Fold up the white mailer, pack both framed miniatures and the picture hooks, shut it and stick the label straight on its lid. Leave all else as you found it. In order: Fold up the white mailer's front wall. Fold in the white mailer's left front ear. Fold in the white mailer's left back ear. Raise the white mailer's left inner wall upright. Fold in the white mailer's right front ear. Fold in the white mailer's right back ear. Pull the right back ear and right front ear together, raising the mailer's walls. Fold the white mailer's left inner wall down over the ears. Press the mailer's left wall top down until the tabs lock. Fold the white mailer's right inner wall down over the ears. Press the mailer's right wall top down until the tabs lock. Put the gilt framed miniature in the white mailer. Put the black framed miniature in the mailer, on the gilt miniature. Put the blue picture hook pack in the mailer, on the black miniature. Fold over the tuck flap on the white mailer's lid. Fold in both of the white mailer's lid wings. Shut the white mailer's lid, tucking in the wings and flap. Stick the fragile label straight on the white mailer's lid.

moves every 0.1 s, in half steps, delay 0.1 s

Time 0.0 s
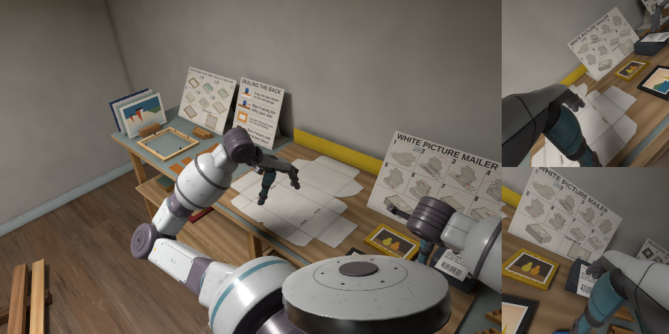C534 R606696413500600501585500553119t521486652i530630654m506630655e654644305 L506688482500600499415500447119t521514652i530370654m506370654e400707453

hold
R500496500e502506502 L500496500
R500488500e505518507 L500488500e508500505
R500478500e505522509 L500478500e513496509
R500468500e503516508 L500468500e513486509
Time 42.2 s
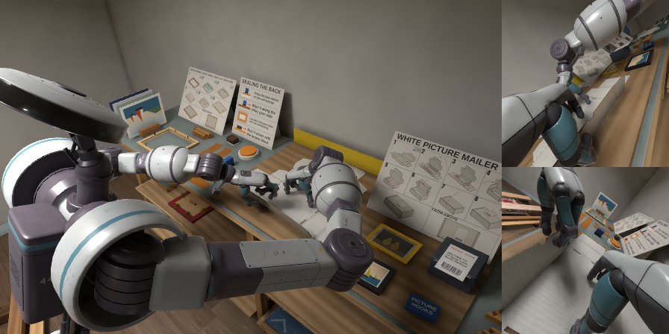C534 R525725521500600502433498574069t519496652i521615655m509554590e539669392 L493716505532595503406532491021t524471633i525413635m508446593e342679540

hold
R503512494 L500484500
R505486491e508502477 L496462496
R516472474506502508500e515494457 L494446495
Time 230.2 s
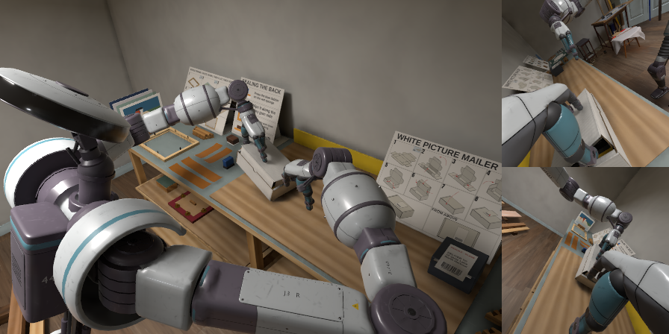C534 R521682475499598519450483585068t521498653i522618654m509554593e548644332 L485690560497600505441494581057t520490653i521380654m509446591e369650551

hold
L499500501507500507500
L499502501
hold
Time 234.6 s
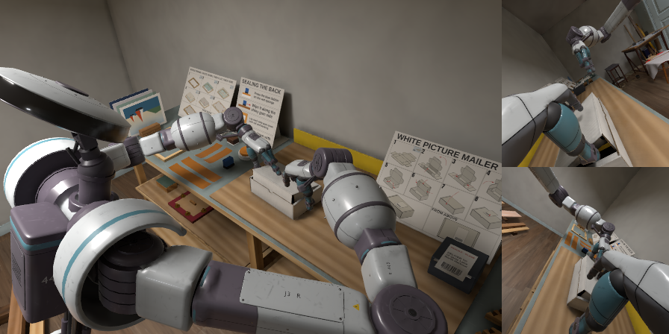C534 R521683475499598519450483585068t521498653i522618654m509554593e548644332 L497702534527592472436539566063t521495655i521378655m509446593e361673544

Lt500540488
Lt501538488
Lt500538488
Lt500536488
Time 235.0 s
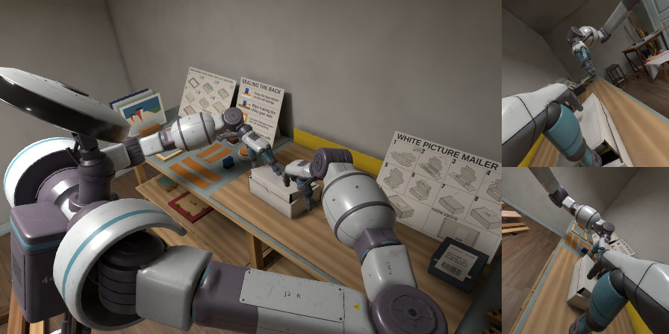C534 R521683475499598519450483585068t521498653i522618654m509554593e548644332 L498702534527592471436540566069t522501654i521378655m509446593e361673544

hold
R505504529497498500500
R516510572493494499500 Lt500535488
R521514604487492499500 Lt500535489
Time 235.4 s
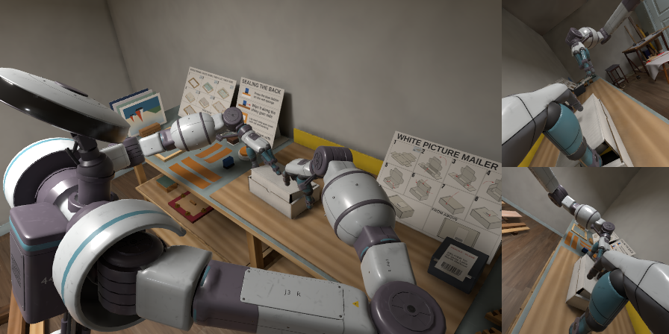C534 R522683481499599517448485584068t521498653i522618654m509554593e550646340 L497701533528592471436540566069t522501654i521378655m509446593e361674544

R523514614486492498500e510500637 Lt500533489
R523514614487492496500e501494637 Lt501532490e506480508
R524512609487492496500e493492638
R521512607487492496500e486492634 Lt498532490
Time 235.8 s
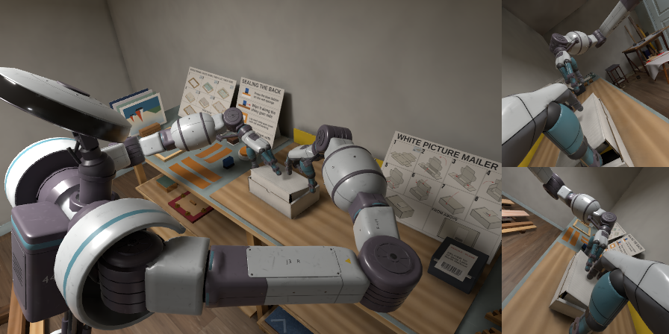C534 R527686504499600506443494582068t521498653i522618654m509554593e550645369 L498702534528592471436540566068t523500654i521378655m509446593e361672545

R520520605490492496500e479494630 Lt499531490
R514534597493494496500 Lt500530491
R511546583496496496500 Lt501528492
R504560564 Lt502526493
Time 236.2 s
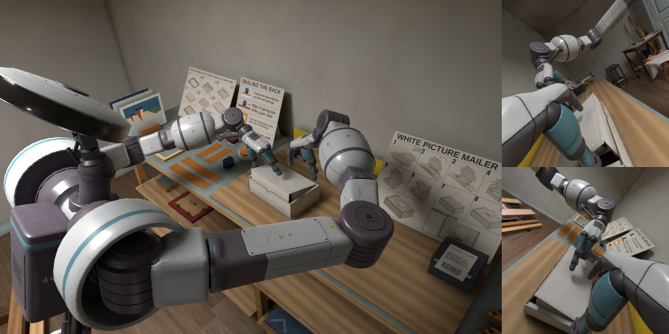C534 R529693524500600499439500579068t521498653i522618654m509554593e545646393 L498702534527592472436539566070t521502653i521378655m509446593e361673545

R501560550 Lt502524493
R500554533 L499504499t502523494
R501546514e491516510 Lt502522494
R501530501e499508499 L493500505t503519495
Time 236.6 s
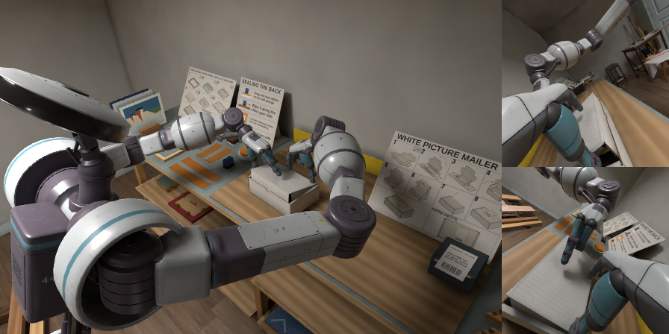C534 R529704531500600499439501579068t521498653i522618654m509554593e541651401 L497702534527592473436538567071t521503653i521378655m509446593e361672545

R501512499 L486496509t504518495
L478494515t505517496
Ri500496501 L475490521t507517496
L476496524t503510498
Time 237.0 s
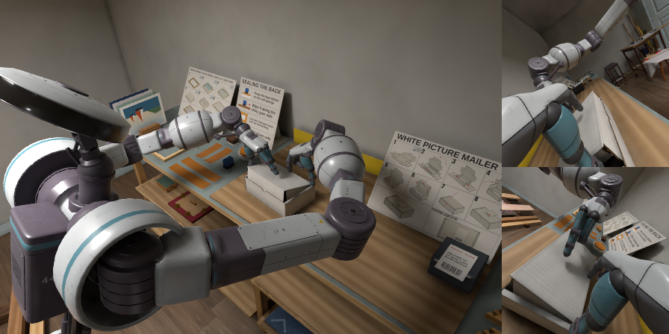C534 R529705531500600500439500579068t521498653i521619654m509554593e541652401 L494701537525593474435536567084t525516649i521378655m509446593e358671545

L477496525t500499501
L484496520t496490504
L493498510t495488504
hold
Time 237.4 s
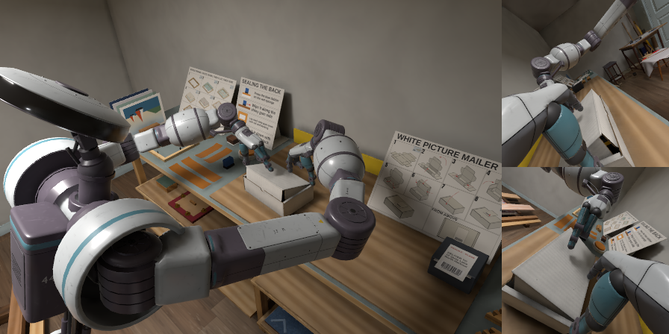C534 R529705531500600500439500579068t521498653i521618655m509554593e541652401 L490701541524594474435535567079t523511652i521378655m509446593e356670546

Lt499495501
hold
R503486494 L497496497507502507500t500496500i500503500
R507458487i500498501 L496488496518504516500t500495501i501504501
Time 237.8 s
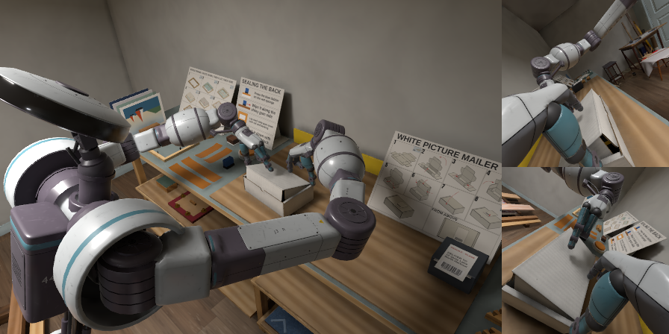C534 R529705531500600500439500579068t521498653i521618655m509554593e541652400 L490701541522594476435533568073t522505653i521379655m509446593e357669546

R507440463500506500500i500499500 L494480495525506523500t500484502i501515502m500500497
R503446429503514503500i500501500 L493480493527508524500t500499500i500501500m500499500
R499462401504520504500e539484381 L493482490529508524500t500496500i500503500m500499500e528452517
R497468391504522504500i500501500 L493480490529506524500t500487500i500511501m500500497
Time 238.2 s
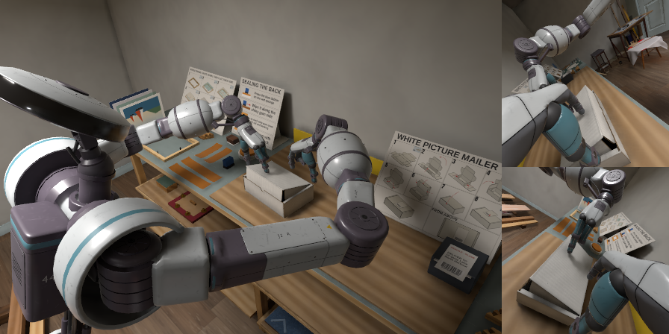C534 R530694518500600502446498584068t521498653i521618655m509554593e547647384 L488698540506600494435509576063t522498654i522385656m509445592e362660549

R495470390504524504500 L491490492524504522500t500501500i500498500m500500501
R493472393506524505500 L490508493518504516500t500509499i500492498
R493472393504524504500 L488524495510504509500
R495472393504522504500e502480371 L490532493504502504500t500506499i500494498
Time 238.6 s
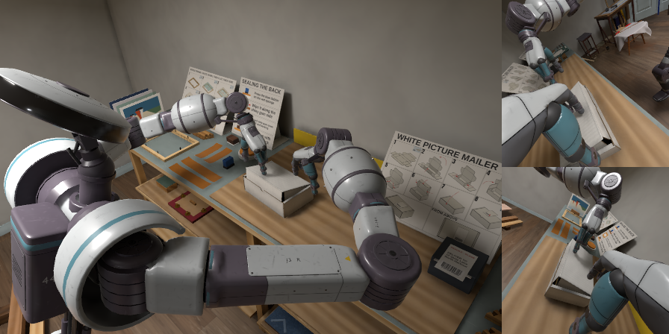C534 R529688496499600506461494592068t521498653i521618655m509554593e551645357 L485698539494600507438491578066t522501654i521384655m509445593e365656550

R495478420503516503500 L493536493i500496499
R497490462 L494536495
L497534497
R503504506499500501500 L497536503i501499500
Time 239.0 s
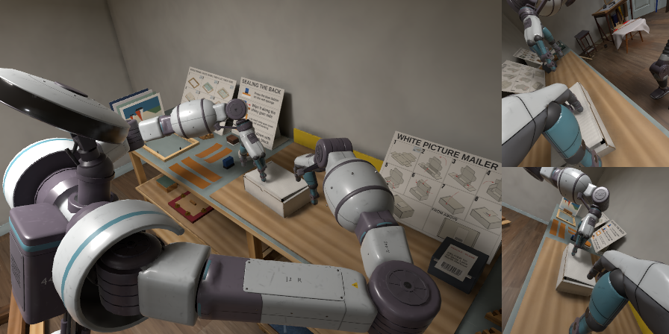C534 R528685485499600508468492594068t521498653i521618655m509554593e551642344 L484703538495600507437491578069t521502653i520381654m509445593e363658550

L497540500
hold
L501524499i503501501
L503508500
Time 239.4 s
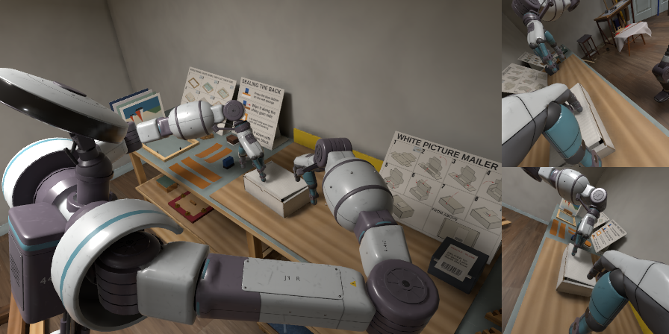C534 R528685485498600508468492595068t521498653i521618655m509554593e551643344 L483704538498600504437496578069t521502653i519380654m509445593e362660549

L503490500i504501501
L501476499e513474507
L499472499i503501501
L499480499i500501500
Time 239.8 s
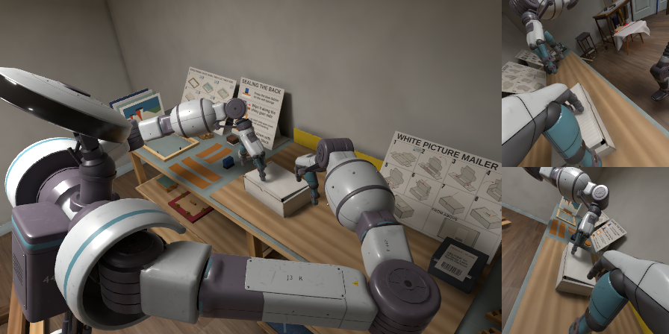C534 R529685485498600508468492595068t521498653i521618655m509554593e551642344 L484700538494600507438491578069t521502653i523381655m509445593e363656550

Li498501500
hold
hold
hold
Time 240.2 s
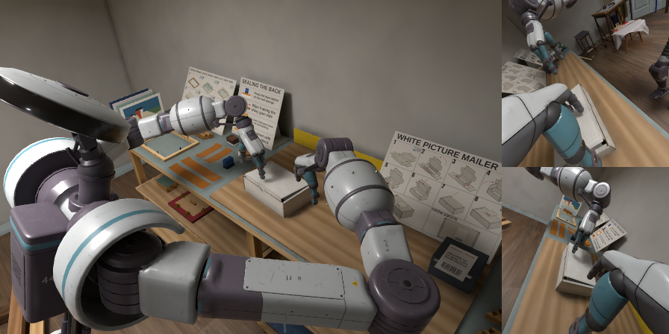C534 R529685485498600508468492595068t521498653i521618655m509554593e551642344 L484699538494599508438490578068t521502653i521382655m509445593e364656550

hold
hold
R500500500
R500500500
hold
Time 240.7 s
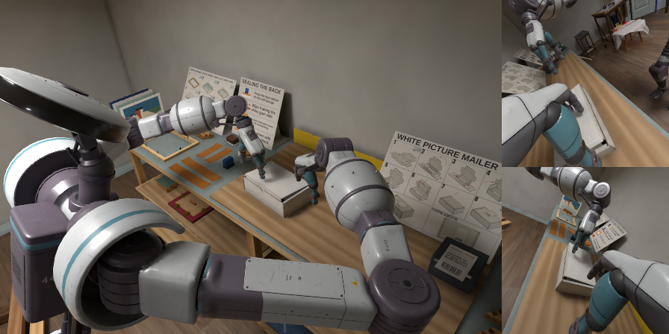C534 R529685485498600508468492595068t521498653i521618655m509554593e551642344 L484699538494599508438490578068t521502653i521382655m509445593e364656550

hold
L494502524488500492500
L489502547478500483500
L486506560472500477500
L485508557471500476500
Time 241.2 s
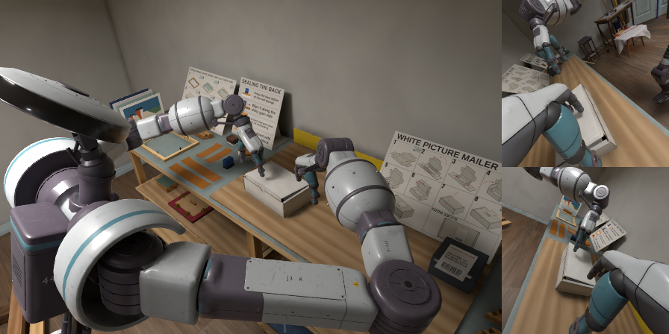C534 R529685485498600508468492595068t521498653i521618655m509554593e551642344 L483699543502600498438503578068t521502653i521382655m509445593e359659549

L487516556471500476500
L489520553472500477500
L492526547472500477500
L493532546472500477500e505536488
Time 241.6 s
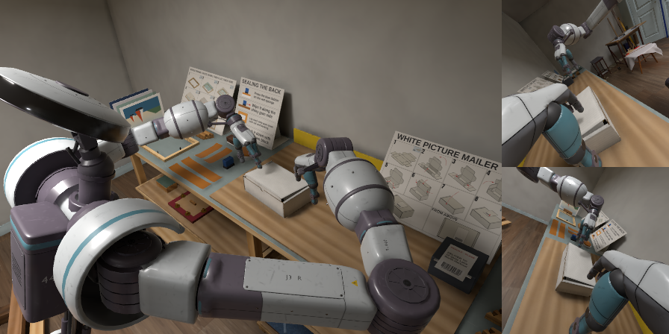C534 R529685485498600508468492595068t521498653i521618655m509554593e551642344 L481702554518596477440529575068t521502653i521382655m509445593e356667547

L492538544472500477500e515536487
L495534541474500478500
L495520526482500487500
L504512501
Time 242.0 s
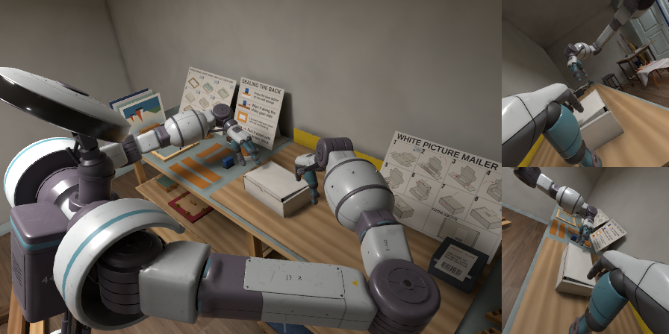C534 R529685485498600508468492595068t521498653i521618655m509554593e551642344 L480708562533585459447553566068t521502653i521382655m509445593e360674544

L535502459
L565504418e518514495
L582504396e527518492
L585502396e534520490
